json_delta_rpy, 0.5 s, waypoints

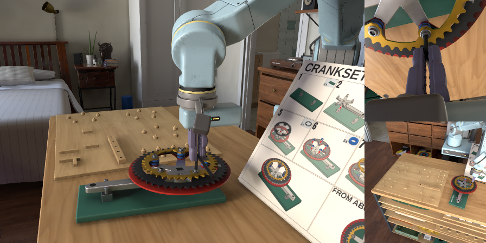R 614 244 943, -1 -1 -100, -99 11 1, 4. Base. Camera 822 714 1156, -34 -89 -29, -93 35 1

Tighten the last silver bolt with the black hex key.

{"arm": {"position": {"x": 3.5, "y": -4.0, "z": -0.1}, "rotation": {"roll": 0.2, "pitch": -0.1, "yaw": -56.6}, "grip": 0.00}, "base": {"forward": 0.0, "left": 0.1, "turn_left": 0.0}}
